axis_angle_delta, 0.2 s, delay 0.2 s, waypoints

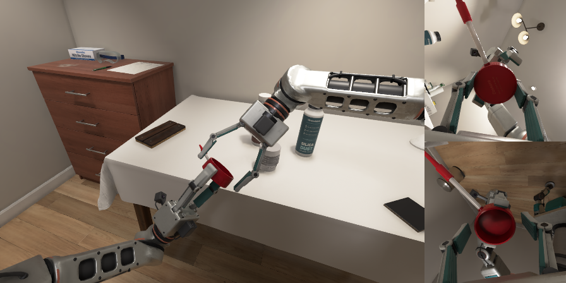R 596 -223 180, 0 73 -68, -66 -52 -55, 104. L 596 -212 170, 0 -73 68, -39 63 67, 75. Camera 231 -37 510, 78 -35 -52, -41 -91 0

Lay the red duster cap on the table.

right position: 0.1 -0.1 0.1; gripper: 6.6
left position: 0.0 0.0 0.0; rotation: 0.52 -0.79 0.34 0.4; gripper: 5.5
